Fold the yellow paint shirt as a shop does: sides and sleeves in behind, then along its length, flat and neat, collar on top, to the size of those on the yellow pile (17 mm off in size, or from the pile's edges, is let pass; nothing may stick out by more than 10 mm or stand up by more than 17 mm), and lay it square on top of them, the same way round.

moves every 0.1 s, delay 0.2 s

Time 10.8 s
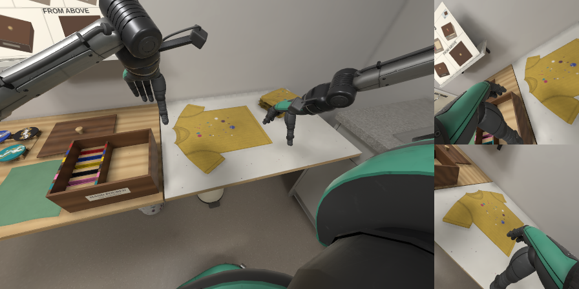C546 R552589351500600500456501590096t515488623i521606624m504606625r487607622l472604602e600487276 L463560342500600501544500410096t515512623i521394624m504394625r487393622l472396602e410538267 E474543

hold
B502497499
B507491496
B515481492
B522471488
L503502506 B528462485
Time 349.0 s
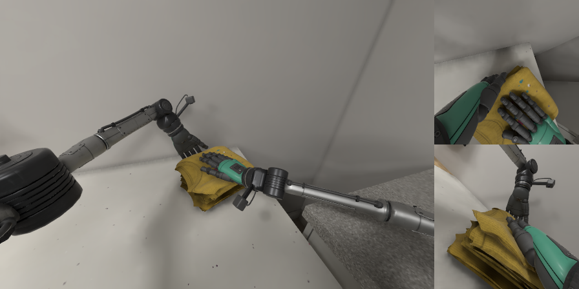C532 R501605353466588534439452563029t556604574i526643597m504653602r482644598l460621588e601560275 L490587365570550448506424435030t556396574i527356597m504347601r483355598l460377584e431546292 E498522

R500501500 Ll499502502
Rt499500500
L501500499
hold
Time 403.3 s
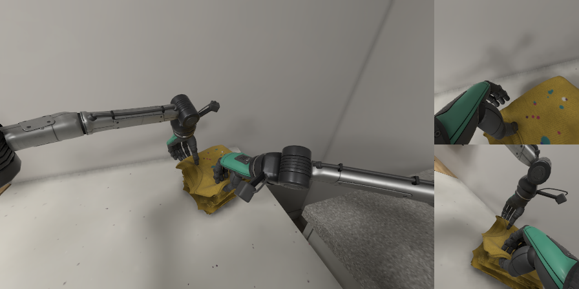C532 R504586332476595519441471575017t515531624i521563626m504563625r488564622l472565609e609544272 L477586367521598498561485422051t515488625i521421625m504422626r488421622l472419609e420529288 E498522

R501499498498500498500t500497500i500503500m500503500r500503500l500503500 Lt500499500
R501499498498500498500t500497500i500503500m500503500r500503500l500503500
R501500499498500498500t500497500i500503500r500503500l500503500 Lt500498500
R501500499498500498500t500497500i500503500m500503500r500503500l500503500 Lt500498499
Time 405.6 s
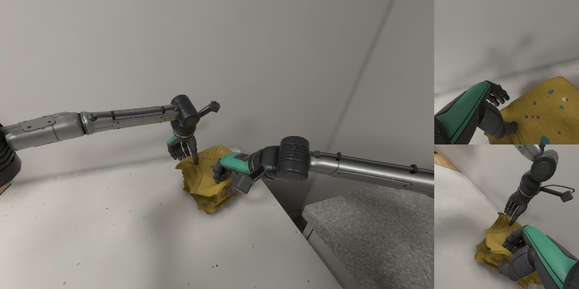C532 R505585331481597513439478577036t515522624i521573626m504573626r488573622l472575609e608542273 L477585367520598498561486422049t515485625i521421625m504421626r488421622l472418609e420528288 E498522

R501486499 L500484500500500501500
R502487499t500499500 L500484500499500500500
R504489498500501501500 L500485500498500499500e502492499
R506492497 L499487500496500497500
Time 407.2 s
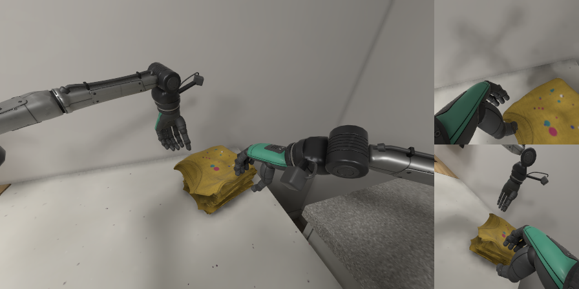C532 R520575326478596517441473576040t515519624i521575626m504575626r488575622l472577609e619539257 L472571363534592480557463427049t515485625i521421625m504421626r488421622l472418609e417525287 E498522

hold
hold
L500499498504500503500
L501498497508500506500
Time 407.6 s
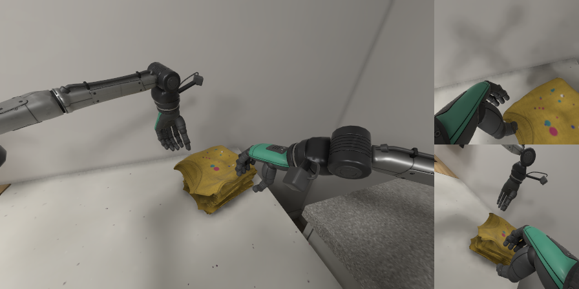C532 R520575326478596517441473576040t515519624i521575626m504575626r488575622l472577609e619539257 L472571363533592480558463427049t515485625i521421625m504421626r488421622l472418609e418525287 E498522

L502496497511500508500
L503496497512500509500
L503496496514500511500e497487495
L503497496515500512500
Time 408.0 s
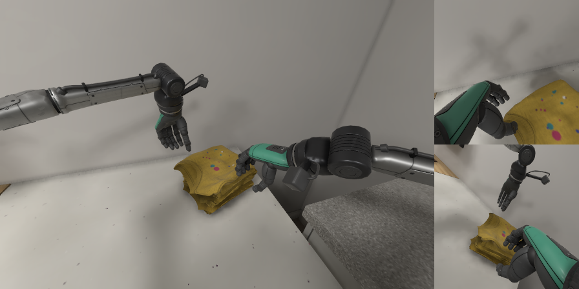C532 R520575326478596517441473576040t515519624i521575626m504575626r488575622l472577609e619539257 L473570363524597492561479423049t515485625i521421625m504421626r488421622l472418609e416523286 E498522

L502496496515500511500
L502498496513500510500
L502498497511500509500
L502498498509500508500
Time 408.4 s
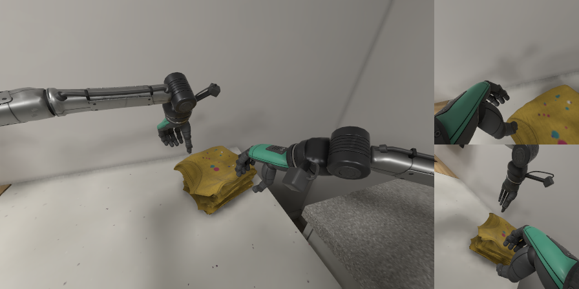C532 R520576326478596517441473576040t515519624i521575626m504575626r488575622l472577609e619539257 L473570362509599513562505422049t515485625i521421625m504421626r488421622l472418609e415519285 E498522

L501499498505500505500
L501499499502500502500
hold
hold
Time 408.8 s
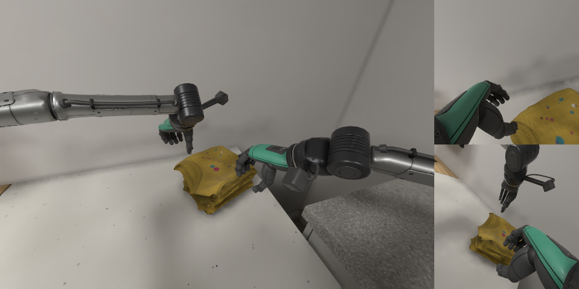C532 R520575326478596517441473576040t515519624i521575626m504575626r488575622l472577609e619539257 L473569362501598521561516423049t515485625i521421625m504421626r488421622l472418609e417518285 E498522

R496499500t500497500i500502500m500502500r500502500l500503500
R492499501499500499500t500492500i500508500m500508500r500508500l500508500
R488499502498500498500t500487500i500513500m500513500r500513500l500513500
R487500503498500498500t500488500i500512500m500512500r500512500l500511499
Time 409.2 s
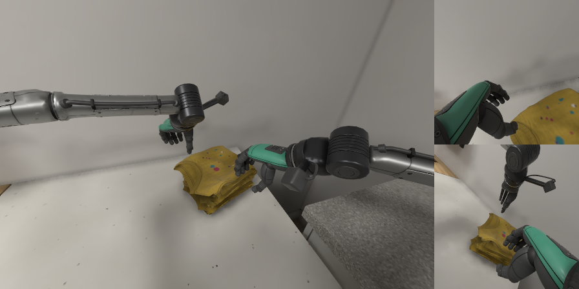C532 R518575326478596516441473576046t515516624i521578626m504578626r488578622l472581609e618539258 L473569362501598521561516423049t515485625i521421625m504421626r488421622l472418609e417518285 E498522

R486500503498500498500t500492500
R485499503497500498500
R485499504497500498500
R485499505497500498500e486494518
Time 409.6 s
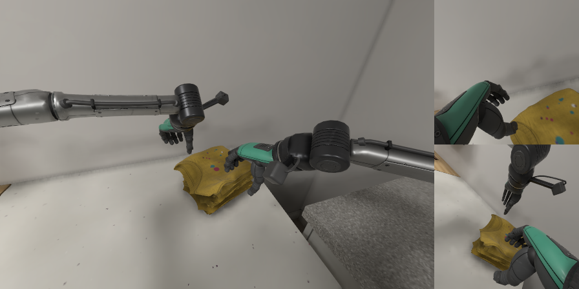C532 R512575327481597512440479577070t515504624i521589626m504589626r488590622l473589609e614539265 L473569362501598521561516423049t515485625i521421625m504421626r488421622l472418609e417518285 E498522

R485500505497500497500
R485500505497500497500
R487499506497500497500
R489499507497500498500
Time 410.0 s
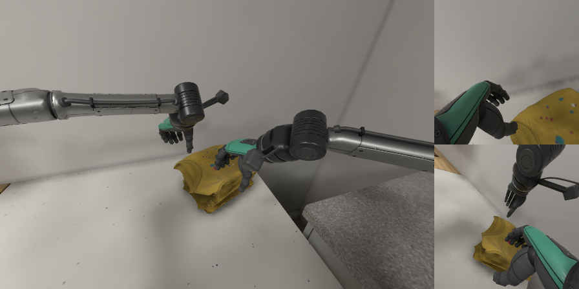C532 R507575329485598508439484578070t515504624i521589626m504589626r488590622l473589609e608536272 L473568362501598521561516423049t515485625i521421625m504421626r488421622l472418609e417518284 E498522

R490500507497500498500
R491502507497500498500
R492506508497500497500
R493510508
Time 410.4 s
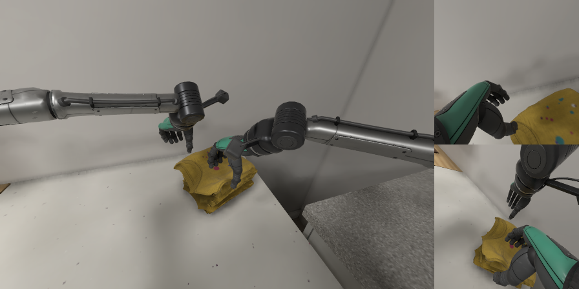C532 R503575331488599504439489578070t515504624i521589626m504589626r488590622l473589609e602535278 L473568362501598521561516423049t515485625i521421625m504421626r488421622l472418609e417518284 E498522

R495513506498500498500
R497514504498500498500
R498514502
R499514500
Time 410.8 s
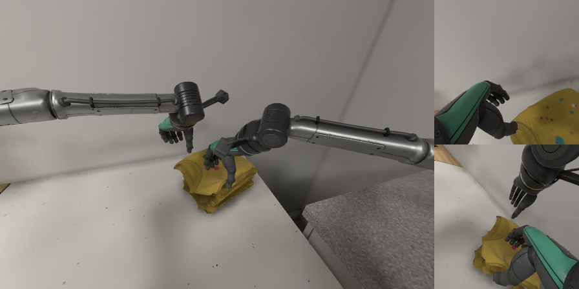C532 R501580334491600500438494578070t515504624i521589626m504589626r488590622l473589609e599536281 L473568362501598521561516423049t515485625i521421625m504421626r488421622l472418609e417518284 E498522

R500513500
R501511500
R500507500
hold
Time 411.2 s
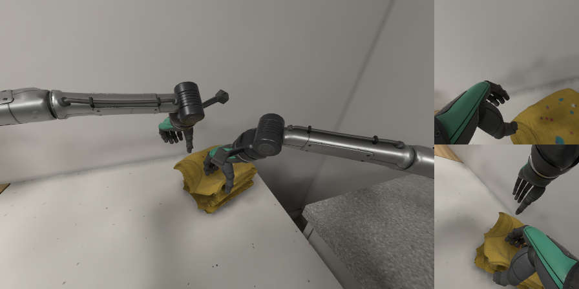C532 R500586334491600500438495579070t515504624i521589626m504589626r488590622l473589609e598539281 L473568362501598521561516423049t515485625i521421625m504421626r488421622l472418609e417518284 E498522

hold
hold
R500501500499500500500t500501500i500501500r500498500l500501500
R499503501498500499500t500506500i500499500m500498500r500496500l500499500
R498503502t500502500i500499500r500499500
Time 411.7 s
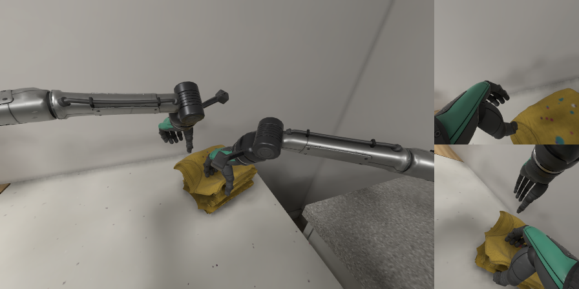C532 R500586334491600500438495579070t515504624i521590626m504589626r488590622l473589609e598539281 L473568362501598521561516423049t515485625i521421625m504421626r488421622l472418609e417518284 E498522

R498502502t500505500i500497500m500495500r500495500l500496500
R498501502t500504500i500497500m500495500
R498500502501500501500t500504500i500497500m500495500r500496500l500496500
R498500502t500504500i500497500m500495500r500497500
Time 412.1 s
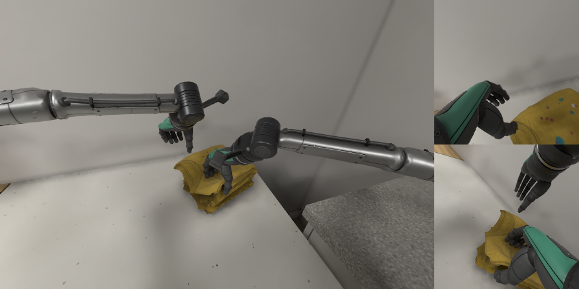C532 R500588335492600498438497579061t515509624i521587626m504585626r488584622l473585609e597539282 L473568362501598521561516423049t515485625i521421625m504421626r488421622l472418609e417518284 E498522

R498500502t500504500i500494500m500495500r500495500l500496500
R498500502t500504500i500496500m500496500e498496501
R498499502t500504500i500496500m500495500r500495500l500496500
R498499502501500500500t500504500i500495500
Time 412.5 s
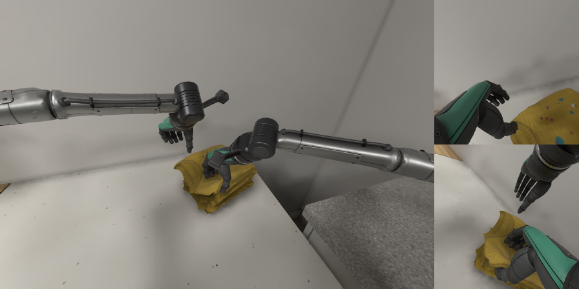C532 R499588336491600499438496579051t515514624i521582626m504579626r488579622l473581609e596539283 L473568362501598521561516423049t515485625i521421625m504421626r488421622l472418609e417518284 E498522

R499500502t500504500m500495500r500495500l500496500
R499500502t500504500i500495500
R498499502501500501500i500497499m500498499r500495500l500495500
R498499502t500512498i500493499m500496499r500495500l500494500
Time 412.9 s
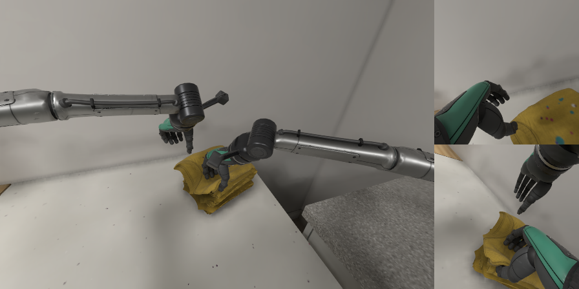C532 R498588337491600500438495578040t515519625i521576626m504573626r488573622l473576609e595539283 L473569362501598521561516423049t515485625i521421625m504421626r488421622l472418609e417518285 E498522

R498499502t501520495i500489498m500494498r500495500l500495500
Rt501520495i500489498m500493499r500496500l500496500
Ri500491498m500494499r500496500l500496500
R500500500t499487504i500505502m500503502r500503500l500502500
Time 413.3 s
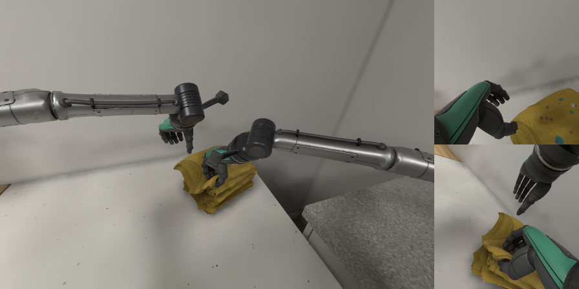C532 R497588338491600500438494578014t516537621i521565624m504567624r488568622l473570609e595539284 L473569362501598521561516423049t515485625i521421625m504421626r488421622l472418609e417518285 E498522

Rl500504500
hold
Ri500502500
Rt500498500
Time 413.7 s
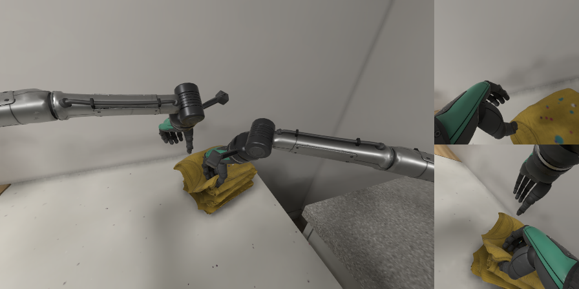C532 R497588338491600501438494578029t515525624i521569626m504570626r488571622l472572609e595539284 L473569362501598521561516423049t515485625i521421625m504421626r488421622l472418609e417518285 E498522

hold
Rt500502500m500499500r500497500l500498500
R499498501497500497500t500507499i500497500m500498499r500493500l500493500
R498498502494500495500t501512498i500495499m500496499
R497497502494500495500t501517495i500491498m500495498
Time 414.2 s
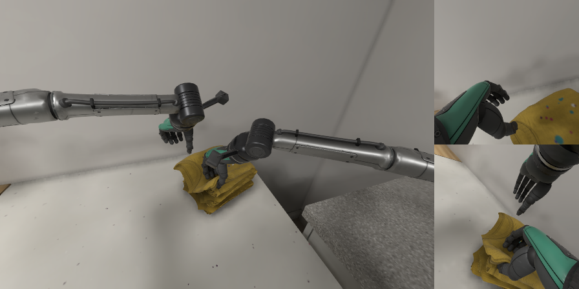C532 R497588338492600499438496579028t515526624i521569625m504569626r488568622l472570609e594539284 L473569362501598521561516423049t515485625i521421625m504421626r488421622l472418609e417518285 E498522

R498499502496500497500t502516495i500491498m500494499r500498500l500498500
R498499502498500498500t501512496i500493498m500495499r500498500l500498500
R498499502t501508498i500495499r500497500l500497500
R498499502i499495499m500497499r500497500l500497500
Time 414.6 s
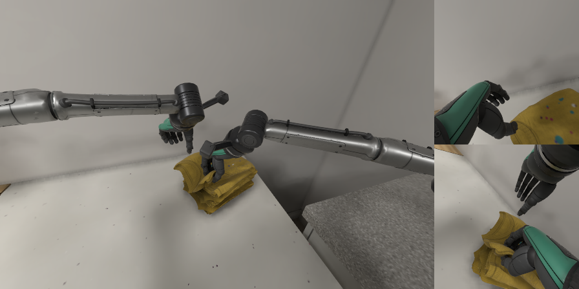C532 R497587339497600493438504578003t516543620i521560623m504562624r488563622l472565609e590538286 L473569362501598521561516423049t515485625i521421625m504421626r488421622l472418609e417518285 E498522

R499500502499500500500t501507498i499494499m500497500r500497500l500497500
R498500502t501507497i500493498m501496499
R498500502499500499500t501508497r500498500l500498500
Ri500493498m500497499r500498500l500498500
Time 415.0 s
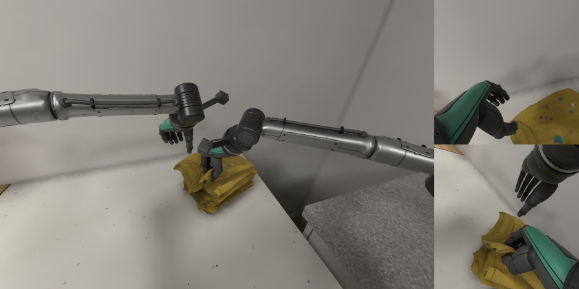C532 R496587340497600491438505578001t517544620i521560624m504560624r488559622l472561609e589538287 L473569362501598521561516423049t515485625i521421625m504421626r488421622l472418609e417518285 E498522

Rt500507498
Rt500506498i499494498
R501499500t500505499m500498500r500499500l500499500
Rt500503499i500495499
Rt500501500i500496499r500499500
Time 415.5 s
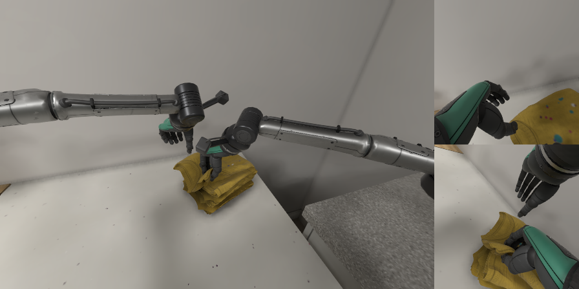C532 R496587340498600491438506578001t516544621i521560624m504559624r488558622l472559609e588537288 L473569362501598521561516423049t515485625i521421625m504421626r488421622l472418609e417518285 E498522

Rt500499501r500498500l501499500
Rt499497501i500498500m500499500
Rl500499500
Rt499498500l500499500
Rt500498501
Rt500498501i500501500
Rt500498501m500501500
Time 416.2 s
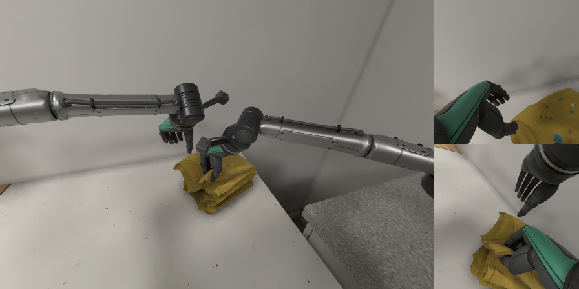C532 R496587340498600491438506578005t515538623i521559625m504558624r488555622l473557609e588537288 L473569362501598521561516423049t515485625i521421625m504421626r488421622l472418609e417518285 E498522

Rr500499500l500499500
hold
Rt500499500
hold
R500498500t500499500
R500496500m500500501
R501495499
R502496497
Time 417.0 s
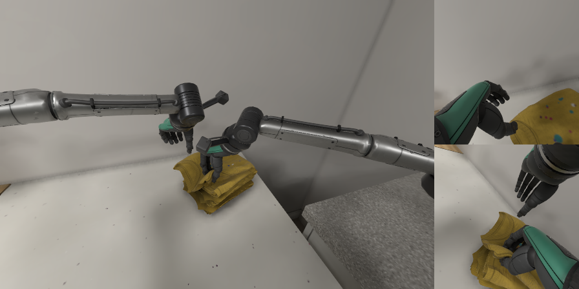C532 R496587340498600491438506578008t515537624i521560625m504559625r488554622l472556609e588537288 L473569362501598521561516423049t515485625i521421625m504421626r488421622l472418609e417518285 E498522

R503497496
R503498496
R503499496
R503500496
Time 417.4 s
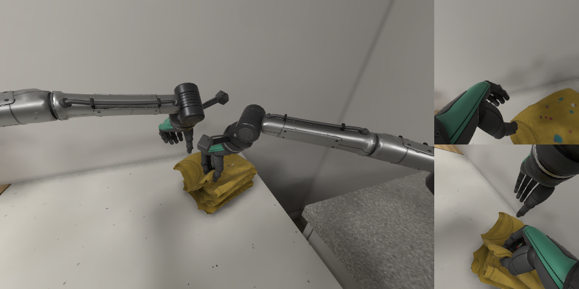C532 R497586339498600491438506578008t515536624i521560625m504559625r488554622l472556609e590537287 L473569362501598521561516423049t515485625i521421625m504421626r488421622l472418609e417518285 E498522

R503500496
R503500496
R502499497
R501499498t500499501
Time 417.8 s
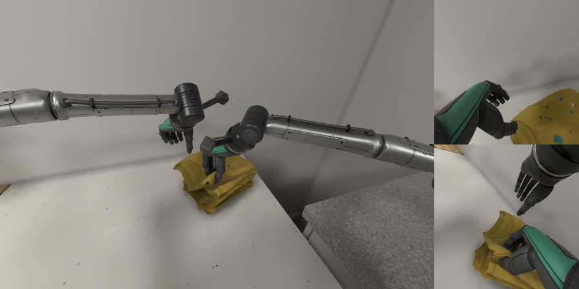C532 R498586338498600491438506578008t515536624i521560625m504559625r488554622l472556609e591537286 L473569362501598521561516423049t515485625i521421625m504421626r488421622l472418609e417518285 E498522

hold
hold
Rt500501500m500499500
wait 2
Rr500499500l500499500
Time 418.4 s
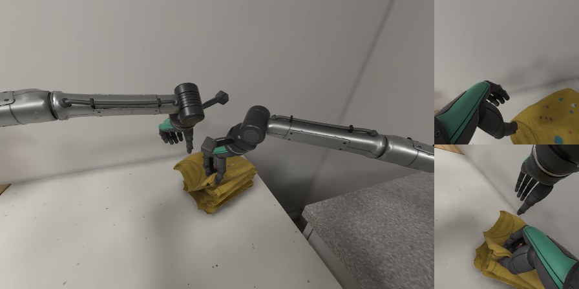C532 R498585337498600491438506578008t515536625i521560625m504558625r488554622l472556609e592537286 L473569362501598521561516423049t515485625i521421625m504421626r488421622l472418609e417518285 E498522

R500500500502500502500r500500499l500499500 L499499500499500499500
R499500500506500505500t500498500m500501500r500503500l500503500 L497498501498500498500
R499500501509500507500t500495500i500503501m500504500r500508500l499508500 L494498502497500497500
R499499501510500508500t500493500i500505501m500506500r500508500l499510500 L493497503495500496500
R500499501510500508500t500496500i500503500m500504500r500507500l500507500 L492497503494500496500
R499499501509500507500t500494500i500505500m500505500r500508500l501507500 L491497504494500495500
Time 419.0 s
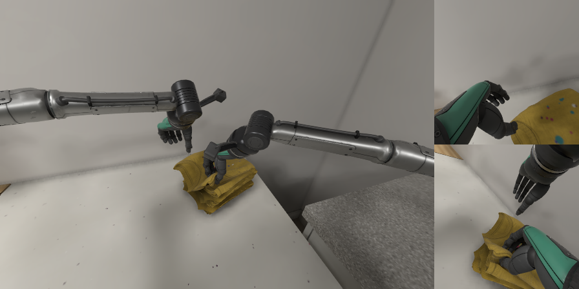C532 R498586338491600500438495578013t515533625i521561625m504561625r488559622l472561609e596539283 L472568362504598518562512422049t515485625i521421625m504421626r488421622l472418609e415518284 E498522

R499500501507500505500t500497500i500503500m500503500r500504500l501504500 L490497504493500495500
R498500501t500494500i500506500m500506500r500506500l501506500e503500498 L489496505493500494500
R498500502500500501500t500497500i500503500m500503500r500503500l500503500 L489496505493500494500
R497501503498500499500t500494500i500506500m500506500r500506500l500506500 L489496504493500494500
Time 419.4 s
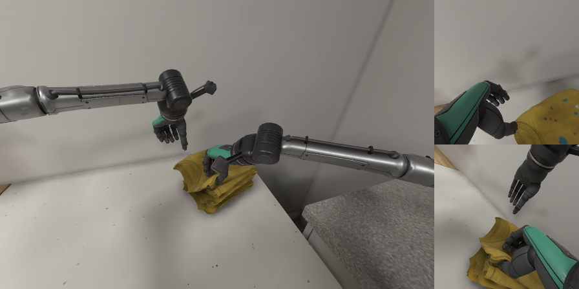C532 R497585339483598512439480577026t515527624i521567626m504567625r488568622l473570609e599541281 L468567364512599507562498422049t515485625i521421625m504421626r488421622l472418609e413519283 E498522

R497501503498500498500t500497500i500503500m500503500r500503500l500503500 L490496504493500495500
R498501503497500497500t500494500i500505500m500505500r500505500l500505500 L491497504494500495500
R498501502496500497500t500497500i500502500m500502500r500503500l500503500 L492497503495500496500
R498502503494500495500t500496500i500504500m500504500r500504500l500504500 L493498502495500497500
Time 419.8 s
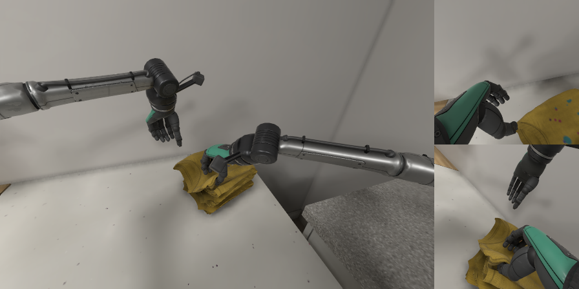C532 R496586340484598509439483577035t515522624i521572626m504572625r488573622l473575609e597540282 L464566365519598498561487422049t515485625i521421625m504421626r488421622l472418609e412521283 E498522

R498503502492500494500 L495498502496500497500
R498503502491500493500
R498502502493500494500t500501500i500498500m500498500r500498500l500498500 L499499500
R498501502496500497500
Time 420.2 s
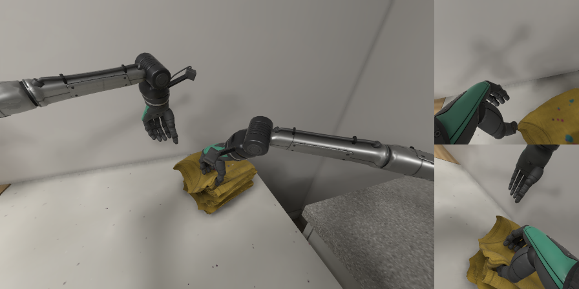C532 R496587341491600500438495578043t515518624i521576626m504577626r488577622l472579610e592539286 L462565366524597492561479423049t515485625i521421625m504421626r488421622l472418609e412521283 E498522

R499500502t500504500i500495500m500495500r500495500l500497500
R499500502t501509499i500496499m500498499r500494500l500494500
R498500502t501517497i500492499m500496499r500494500l500494500
R497500502500500499500t502522494i500489497m500495498r500496500l500495500
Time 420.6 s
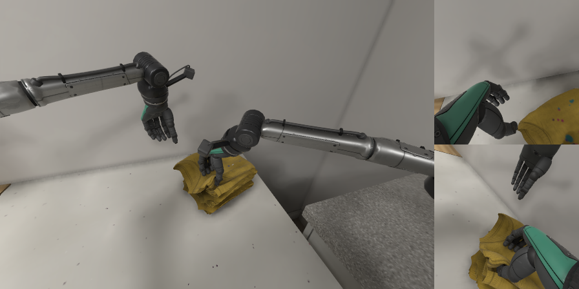C532 R495587341495600494438501578037t515520624i521573626m504573625r488573622l472576610e589538287 L462565366524597492561479423049t515485625i521421625m504421626r488421622l472418609e412521283 E498522

R498499502t501517495m500494499r500496500l500496500
R498499502t501511497i500493499m500494500r500496500l500496500
R499500503m500496500r500496500l500496500
R498500503t500504500i500496500m500496500r500496500l500496500
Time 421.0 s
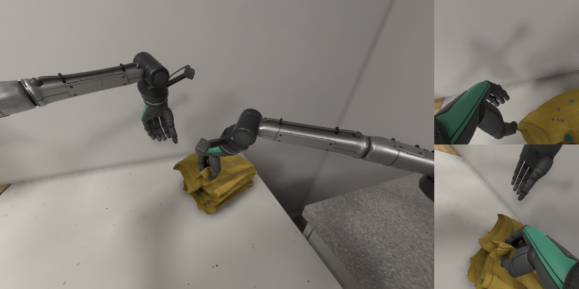C532 R494587342496600494438502578006t516542619i521561623m504567624r488567622l472569610e588538288 L462565366524597492561479423049t515485625i521421625m504421626r488421622l472418609e412521283 E498522

R498500502499500500500t500505499i499494499m500496499r500496500l500496500
R498499502t500506498m500496499r500496500l500496500 L500500500
R498500502t500507497i500493498m501496499r500496500l500496500
R498500502500500499500
